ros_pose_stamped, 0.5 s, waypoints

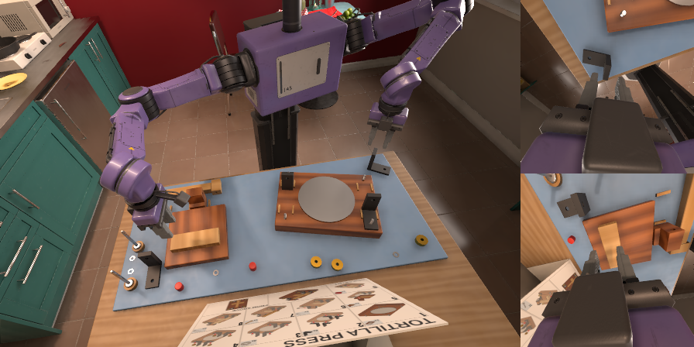R 432 -572 148, 0 1 -100, -94 35 0, 34. L 428 106 130, 0 -1 -100, -77 -64 0, 34. Base. Camera 844 -440 709, -62 21 -76, 41 91 -9
right_pose: {position: {x: 0.4322, y: -0.5721, z: 0.1483}, orientation: {x: -0.572, y: 0.820, z: 0.004, w: 0.003}}
right_gripper: {position: 0.0338}
left_pose: {position: {x: 0.4275, y: 0.1064, z: 0.1299}, orientation: {x: 0.905, y: -0.426, z: 0.005, w: 0.004}}
left_gripper: {position: 0.0339}
base: {forward: 0.0000, left: 0.0000, turn_left: 0.000}

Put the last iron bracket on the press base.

right_pose: {position: {x: 0.4390, y: -0.6599, z: 0.1233}, orientation: {x: -0.595, y: 0.804, z: 0.001, w: -0.001}}
left_pose: {position: {x: 0.4259, y: 0.1065, z: 0.1209}, orientation: {x: 0.899, y: -0.437, z: 0.000, w: 0.002}}
